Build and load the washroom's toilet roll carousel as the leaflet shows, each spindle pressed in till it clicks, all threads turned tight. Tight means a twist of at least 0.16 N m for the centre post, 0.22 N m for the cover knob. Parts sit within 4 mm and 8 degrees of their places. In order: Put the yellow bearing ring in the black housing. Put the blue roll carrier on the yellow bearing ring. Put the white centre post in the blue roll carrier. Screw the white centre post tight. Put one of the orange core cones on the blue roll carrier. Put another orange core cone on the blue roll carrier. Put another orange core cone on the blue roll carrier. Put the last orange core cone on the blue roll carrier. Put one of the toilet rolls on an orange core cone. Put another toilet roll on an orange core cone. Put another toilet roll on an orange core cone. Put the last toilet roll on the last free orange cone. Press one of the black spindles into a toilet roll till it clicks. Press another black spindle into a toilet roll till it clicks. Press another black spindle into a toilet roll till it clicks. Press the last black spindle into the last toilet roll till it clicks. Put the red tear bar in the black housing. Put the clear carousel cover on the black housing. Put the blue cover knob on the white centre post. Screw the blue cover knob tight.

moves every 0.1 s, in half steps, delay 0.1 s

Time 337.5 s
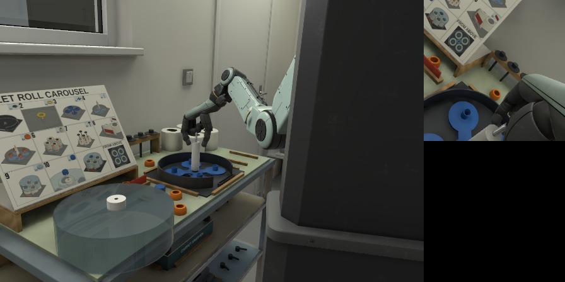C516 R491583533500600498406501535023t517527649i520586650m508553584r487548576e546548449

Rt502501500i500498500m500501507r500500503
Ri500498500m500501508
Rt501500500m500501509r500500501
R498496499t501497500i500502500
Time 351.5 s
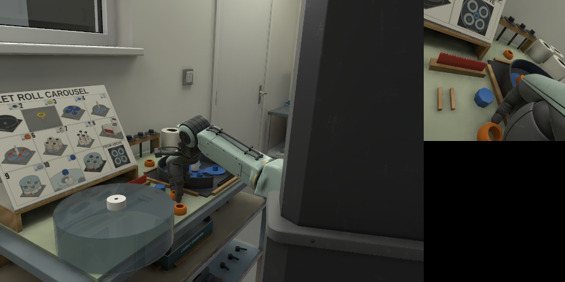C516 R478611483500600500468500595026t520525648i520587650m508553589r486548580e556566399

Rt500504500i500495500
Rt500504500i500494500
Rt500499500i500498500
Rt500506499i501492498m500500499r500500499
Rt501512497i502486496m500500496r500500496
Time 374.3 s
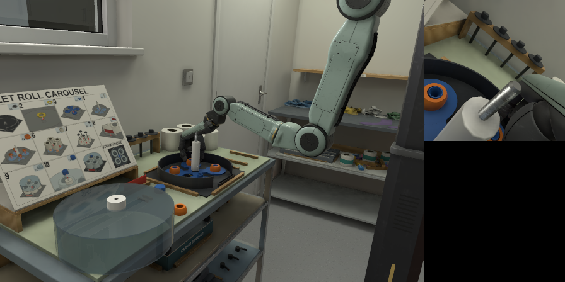C516 R487604551500600500414500552024t520527648i520586650m508553577r486551568e584564491

R500414496m500499508r500497508
R499404490i500501500m500499508r500498508
R498400483m500500506r500499506
R497404470m500500503
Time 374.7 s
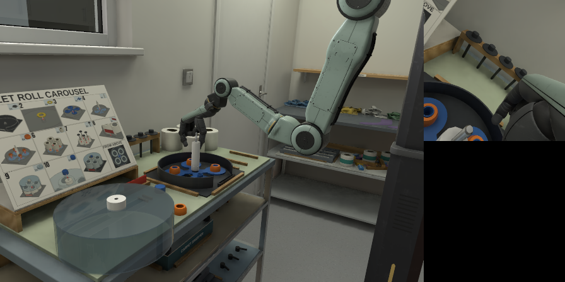C516 R487588550499600500414499552025t520525648i520587650m508552585r486548576e581563493

R497408457m500501502
R497422438499498497500
R497438422m500501501
R496474412498498499500
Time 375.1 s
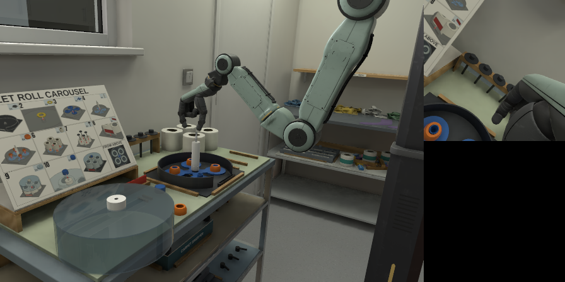C516 R486566538500600501414499551026t520525648i520588650m508552589r486548579e574562493

R494510406498496499500
R497536406
R498546408
R497550410497496501500
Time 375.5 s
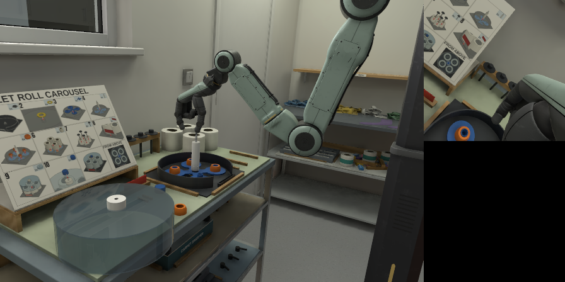C516 R485569518500600501413500550026t520525648i520588650m508553589r486548579e580564485

R496552412
R498552413500498500500
R497550410500498500500
R497550410
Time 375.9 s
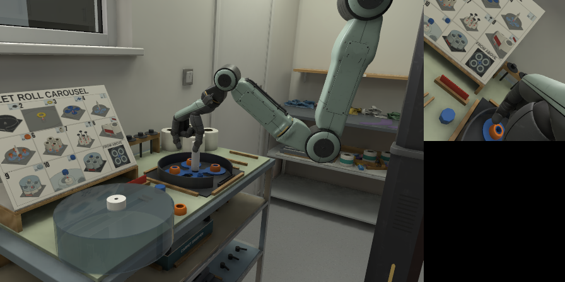C516 R485581498500600501412500548026t520525648i520588650m508553589r486548579e589565480

R499550411497496501500
R498550413
R498550413
R497548415500496500500
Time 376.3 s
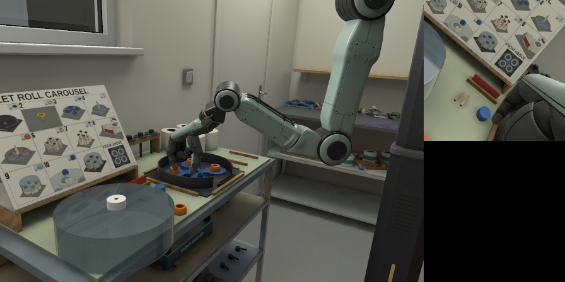C516 R484592478500600500412500547026t520525648i520588650m508553589r486548579e593566478

R495544421
R496536435
R500528449497498501500
R501516470
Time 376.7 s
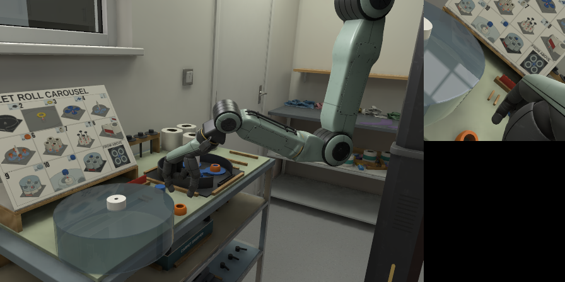C516 R483601462500600501411500545026t520525648i520588650m508553589r486548579e592566476

R501506491
hold
hold
hold
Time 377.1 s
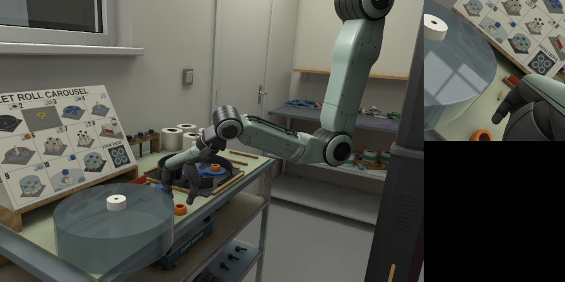C516 R483603459500600500410500544026t520525648i520588650m508553589r486548579e592566476

hold
R500518500
R500536500
R500536500
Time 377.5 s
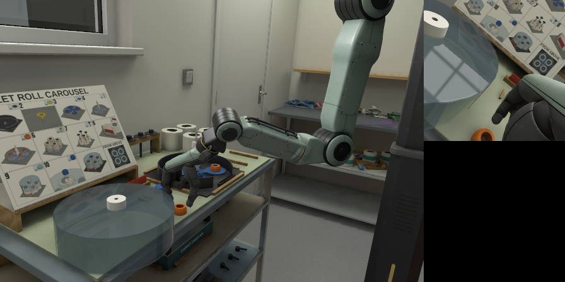C516 R483606459500600500410500544026t520525648i520588650m508553589r486548579e592566476

R500528500
R500514500
R500504500
hold
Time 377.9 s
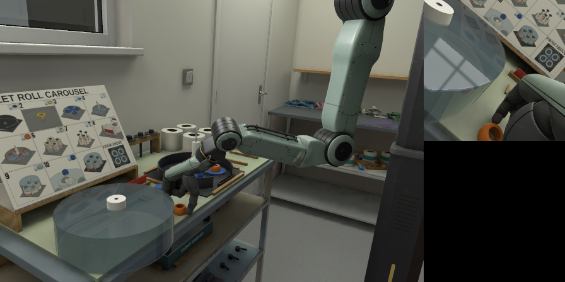C516 R483611459500600500410500544026t520525648i520588650m508553589r486548579e593566477

hold
hold
Rt500504500i500496500
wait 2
Rt500499500i500499500
Rt500504499i501495499
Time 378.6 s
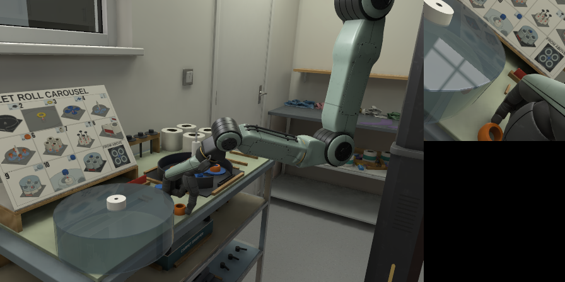C516 R483611459500600500410500544022t520528648i520585650m508553589r486548579e593566477

Rt501511498i502488498m500500496r500500497
Rt501517496i502484496r500500496
R500496500t501516497m500500496
R501476503500498500500t501517496i502484496m500500496r500500497
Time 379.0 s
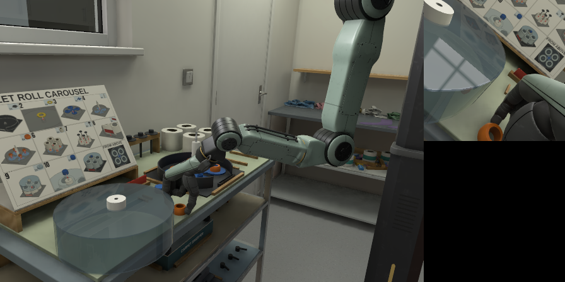C516 R483610459500600500410500544019t520529648i520582649m508553585r486548576e593566477

R503454511500494500500m500500496r500500497
R509448533500484500500m500500496r500501497
R514450555500474500500m500500496r500501497
R516460567500466500500r500501497
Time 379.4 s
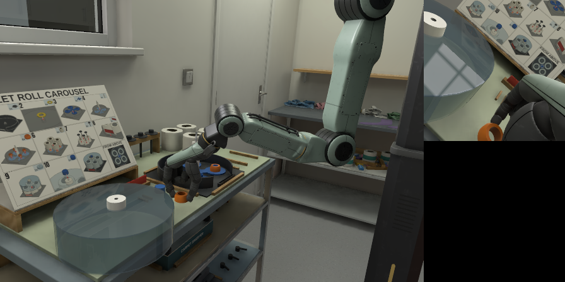C516 R484601464500600500407500536019t520530648i520582649m508553581r486549572e594566478

R516470572500464500500m500500497r500501497
R518474573500464500500
R516474572501464498500m500501498r500501498
R516476572503464499500
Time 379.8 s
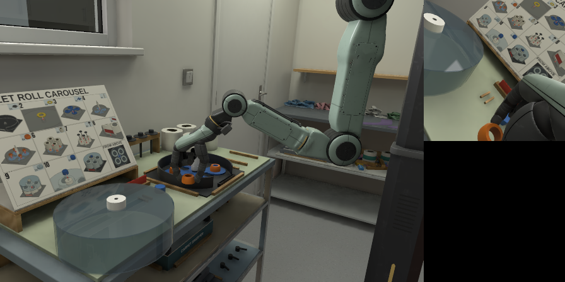C516 R489593482500600499400500506019t520530648i520582649m508553577r486550569e599566479

R516478572502464501500r500502499
R516484572500464500500
R516490572501464498500
R516500572501464498500
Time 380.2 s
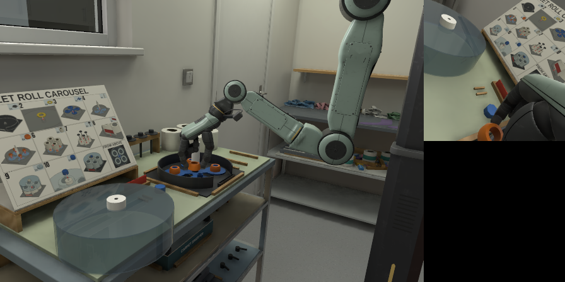C516 R493589498500600500403499477020t520530648i520582649m508554576r486552568e595566481

R517510570501464498500
R515528562501468498500
R512542551501474498500
R508548530501484498500
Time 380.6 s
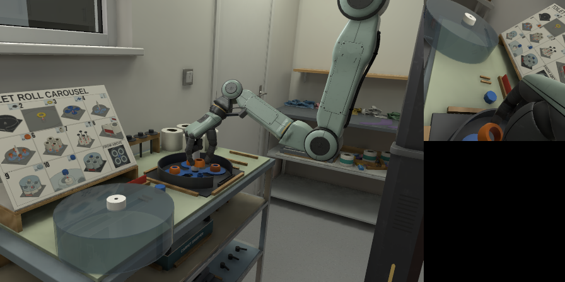C516 R496595512500600500411500454020t520530648i520582649m508554576r486552568e589565486

R503544511
R500526500
hold
hold
